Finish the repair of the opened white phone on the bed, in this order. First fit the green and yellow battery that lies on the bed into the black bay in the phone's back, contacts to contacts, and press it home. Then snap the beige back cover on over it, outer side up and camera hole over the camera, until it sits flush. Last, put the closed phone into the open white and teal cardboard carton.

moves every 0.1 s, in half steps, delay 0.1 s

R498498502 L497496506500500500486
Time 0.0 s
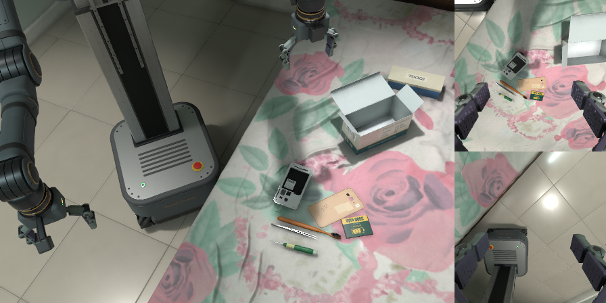C555 R390711348500600500405500469106e365662425 L530704457500600500595500532106e520627536

R507490497495494493500 L502498502498492500500
R522476487488486486500 L510500500496478497500
R543450474478474472500 L523506494495456495500
R565422462466462460500 L534510487493436495500
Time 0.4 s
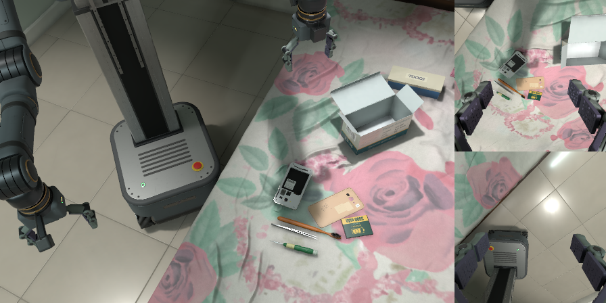C555 R392710347504600497406503465106e364663425 L531704456500600499593500537094e520628536

R580396458455452452500 L539516482491420494500
R587378461447446449500 L538522480490410496500
R584364471443444450500 L532526477492406497500
R578354482441446454500 L527528474492404499500
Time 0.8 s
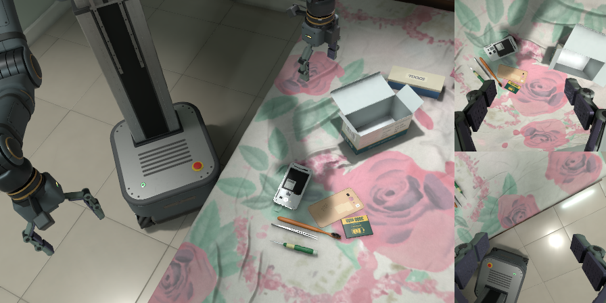C555 R405694340531593479420513441106e363665427 L538707453503600496569501572092e517642536

R572348493438448456500 L517530470494404501500
R566342507436450459500 L509534469495404503500
R560342520435452461500 L500536465495404503500
R551340533435456463500 L492536460497406504500
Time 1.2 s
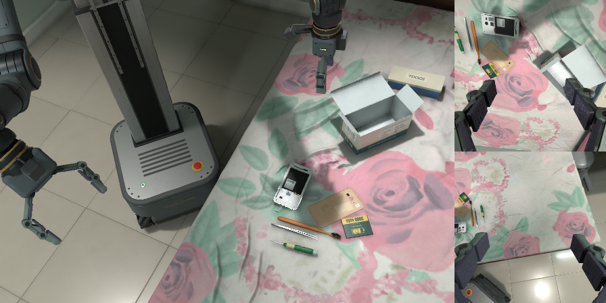C555 R416671339558573464443505418106e361667428 L541712449504600495525504597092e512656530

R544340544435458465500 L483536457499406504500
R536342554434460467500 L473534451501406506500
R530346564434462469500 L460534445503406507500
R523350573436464469500 L451532439505406507500
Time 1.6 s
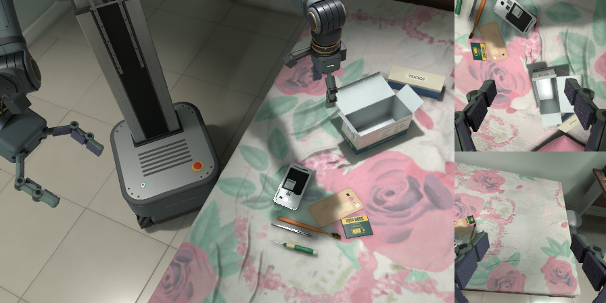C555 R424647345578547458461482409106e359670430 L539718442503600497474504596092e505668519

R518362576442468472500 L438528433507406507500
R510378575447472475500 L428522430509406508500
R506404564458478481500 L424520429509412506500
R502430551468484485500 L426520433510422504500
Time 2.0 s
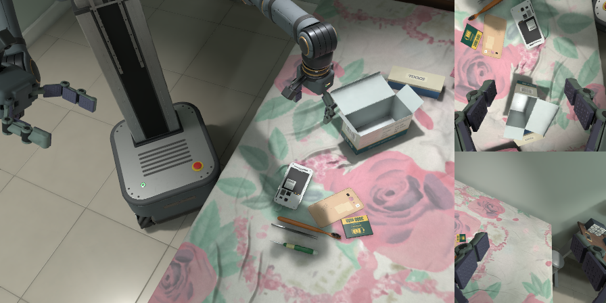C555 R427626356589523461472459413106e358672432 L530723431499600502430498571092e496676505

R499454534480490489500 L438524447510442502500
L459530467506464501500
L476526484
hold
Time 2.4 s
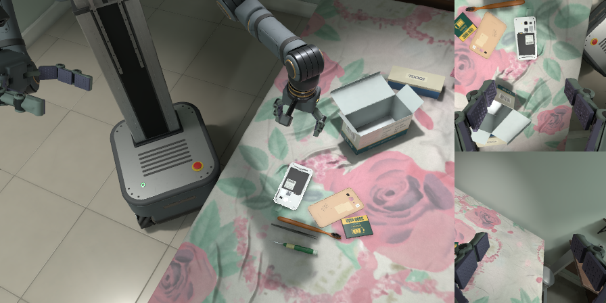C555 R427619361592513464474450417106e357673432 L521727423496600506412494546092e487678493

L496506501
hold
hold
hold
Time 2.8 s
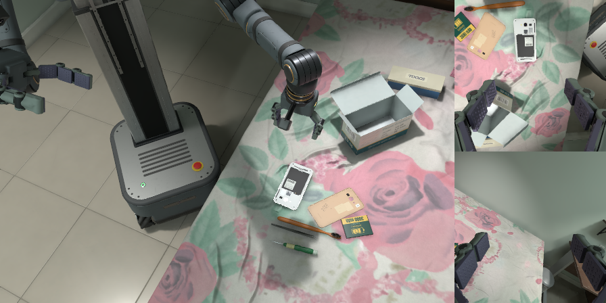C555 R427619362592513464474450417106e356673432 L520729423496600506411494545092e486679492

hold
hold
L498496502
R497496504 L497494504
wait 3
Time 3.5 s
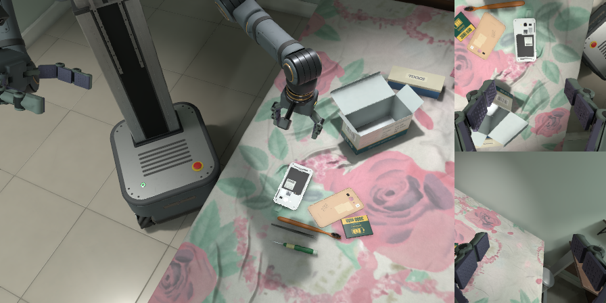C555 R427619362592513464474450417106e356673432 L520729423496600506411494545092e486679493

hold
R498500502 L500500502
R498508502e500508498 L500508502e499508494
R498518502e500518498 L498518502e499520494
R498532502e501532496 L498532502e499534494
R498544502e500544498 L498544500e499546494
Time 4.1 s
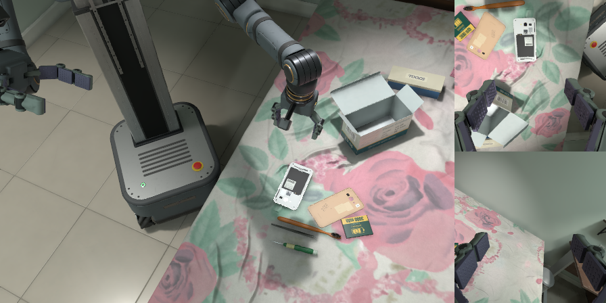C555 R427620362592513464474450417106e356674433 L520730423496600506411494545092e486680493

R498556502e500554500 L498556500e499552494
R498566502e497562504 L498566500e497556493
R497568504e497562504 L498566502e497558495
R497564504e500560502 L498562502e497558495
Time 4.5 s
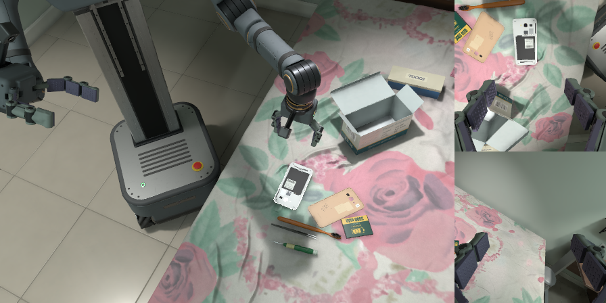C555 R427628362592513464474450417106e356682433 L520738423496600506411494545092e486687493

R497558504e500558500 L498558502e499558496
R498556502e500556498 L500556502e499558496
R498554502e501554496 L500554502e499558496
R498556502e501556496 L500554502e499558496
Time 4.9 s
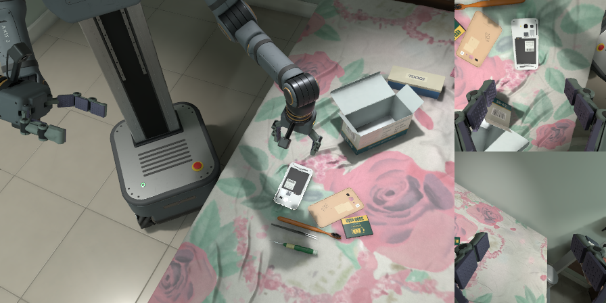C555 R427638362592513464474450417106e356692433 L520748423496600506411494545092e486697493

R498556502e500556498 L498556502e499558496
R498556502e500556498 L498554502e499556496
R498554502e501554496 L498554502e499556496
R498554502e500554498 L498554502e499556496
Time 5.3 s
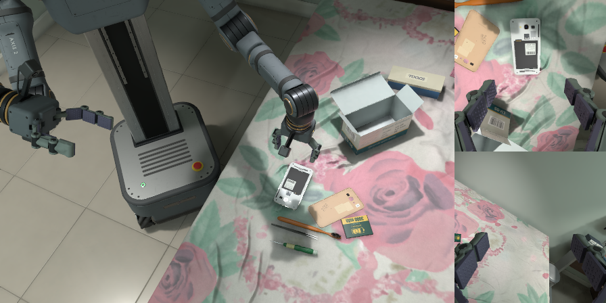C555 R427647362592513464474450417106e356701433 L520757423496600506411494545092e486706493

R498554502e501554496 L498552502e499556496
R498554502e500554498 L500554502e499556496
R498556502e500556498 L500554502e499556496
R498556502e500556498 L500556502e499556496
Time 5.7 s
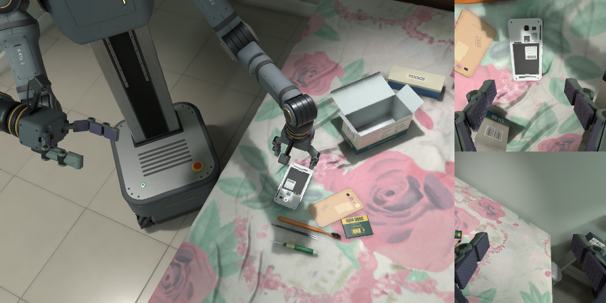C555 R427656362592513464475450417106e356709433 L520766423496600506411494545092e486715493

R498558502e500556498 L498556502e499556496
R498554502e500554498 L498554502e499556496
R498552502e500554498 L498552502e499556496
R497552504e503554496 L498552500e499556496
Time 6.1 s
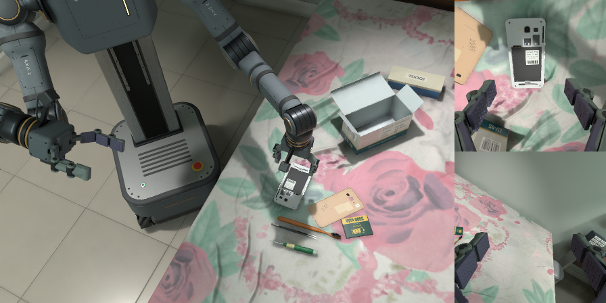C555 R427664362592513464475450417106e356718433 L520774423496600506411494545092e486723493

R497554504e502556498 L500554500e499556494
R498554502e503554496 L500552500e501556496
R498546502e503550492 L500546502e501556496
R500536502e503540492 L498534502e501548496
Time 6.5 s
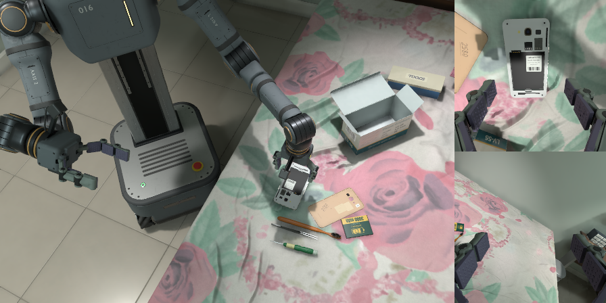C555 R427674362592513464474450417106e356727433 L520784423496600506411494545092e486732492

R498522502e503526492 L498522502e501532496
hold
L500502502
hold
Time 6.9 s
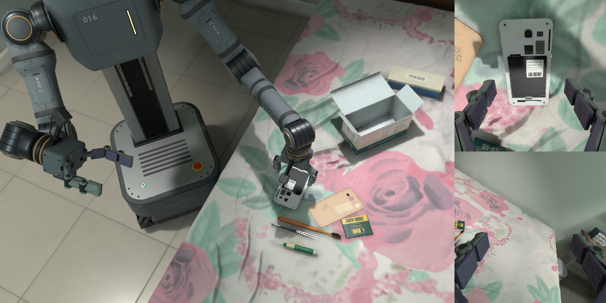C555 R427678362592513464475450417106e356733432 L520789423496600506411494545092e486739493

hold
L500514500502498500500
L500528498
L499542496504498501500
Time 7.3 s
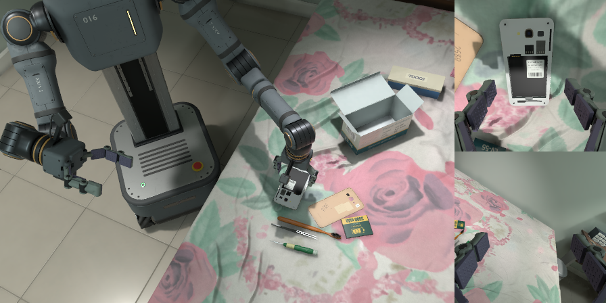C555 R427679362592513464474450417106e356733432 L520789423496600506411494545092e486739492

L499546496
L498542498
L500530500
L498518502
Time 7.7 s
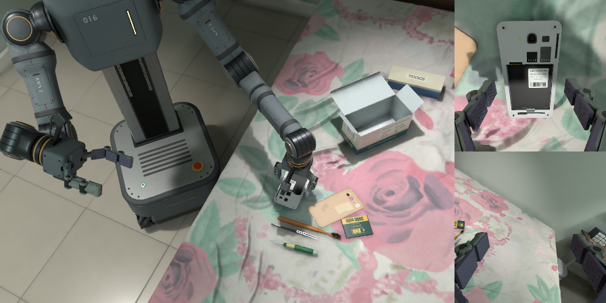C555 R427679362592513464474450417106e356733432 L520797422496600508411492544092e485738490

hold
L498502502
L498498502500500500477
hold
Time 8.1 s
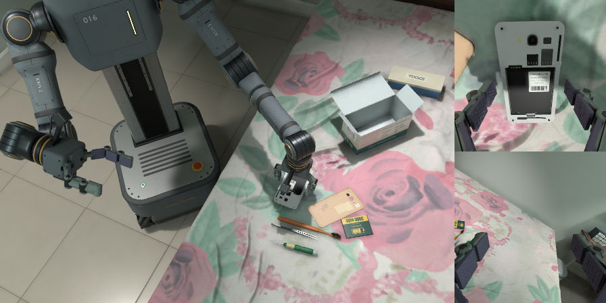C555 R427679362592513464474450417106e356733432 L520798422496600508410493544092e484739490

hold
hold
L500498500
hold
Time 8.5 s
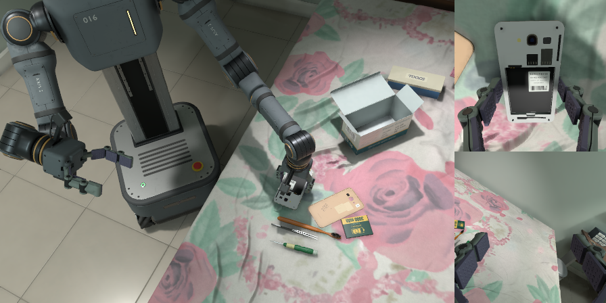C555 R427679362592513464474450417106e356733432 L520798422496600508411493544075e484739490

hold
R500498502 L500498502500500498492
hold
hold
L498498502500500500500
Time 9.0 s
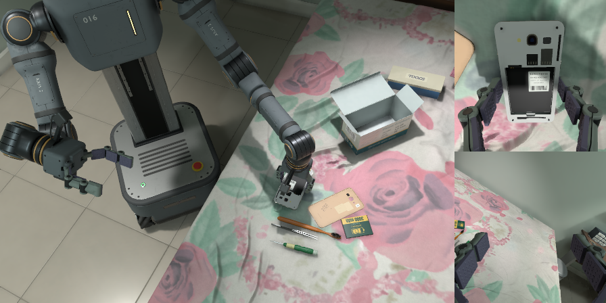C555 R427679362592513464474450417106e356733432 L520798422496600508410493544075e484739490

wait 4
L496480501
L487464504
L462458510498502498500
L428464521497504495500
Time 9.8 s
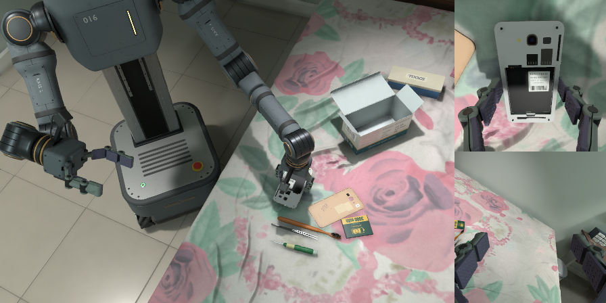C555 R427679362592513464474450417106e357733432 L519795422496600508410493544075e484739490

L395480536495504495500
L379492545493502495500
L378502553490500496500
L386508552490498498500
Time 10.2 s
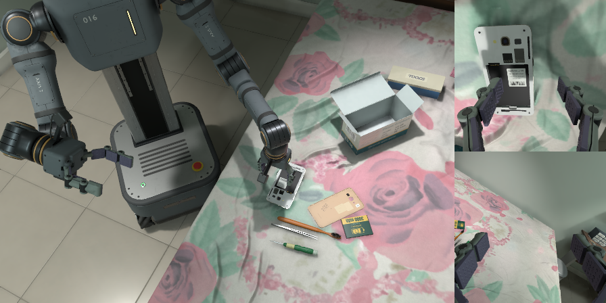C555 R427679362592513464475450417106e357733432 L504792427500600504411498546076e478745499

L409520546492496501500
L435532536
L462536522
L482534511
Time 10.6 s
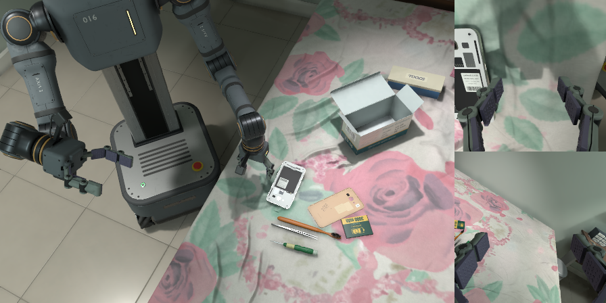C555 R427679362592513464474450417106e357733432 L491796434500600500410500545076e467751510

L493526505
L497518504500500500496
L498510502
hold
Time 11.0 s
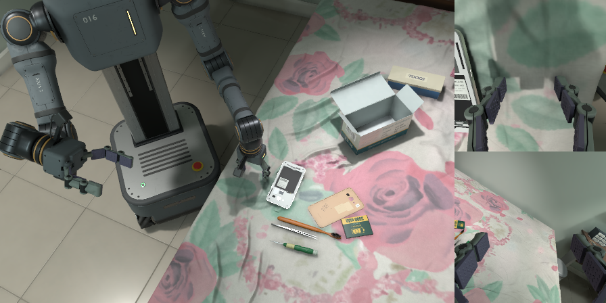C555 R427679362592513464474450417106e357733432 L489800435500600500410500544067e465752512

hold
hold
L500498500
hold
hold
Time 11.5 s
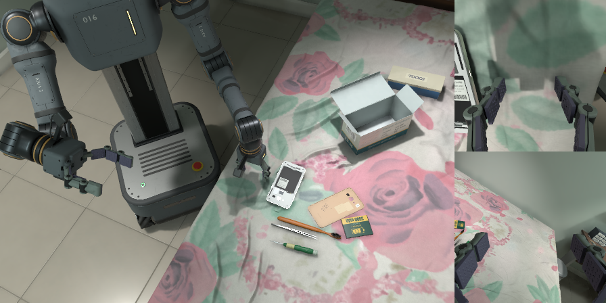C555 R427679362592513464474450417106e357733432 L489800435500600500410500544069e465752512

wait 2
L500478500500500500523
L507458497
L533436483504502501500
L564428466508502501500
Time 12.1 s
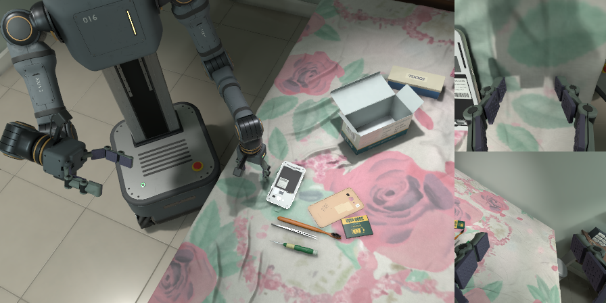C555 R427679362592513464474450417106e357733432 L489798435500600500410500544071e465752512

L597432453510502504500
L614446450511500506500
L610462457509498506500
L595478467507496505500
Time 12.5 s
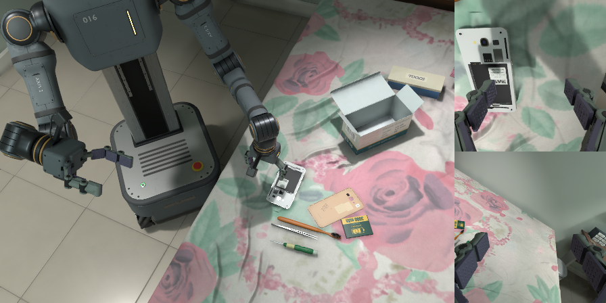C555 R427679362592513464474450417106e357733432 L502788429498600505411496545092e476747501

L564496480
L538512490502498502500
L515514496
hold
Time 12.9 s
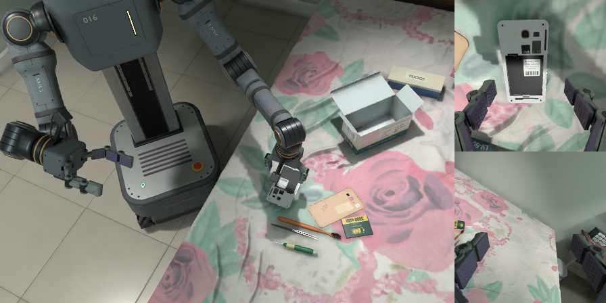C555 R427679362592513464474450417106e357733432 L513786424495600509410492544092e484740493

hold
hold
hold
hold
L500508500
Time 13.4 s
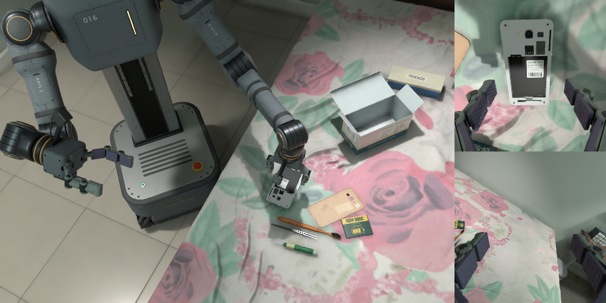C555 R427679362592513464474450417106e357733432 L515788424495600509410492544092e484740493

L500518500
L500532500
L498540500500500498500
L498542500
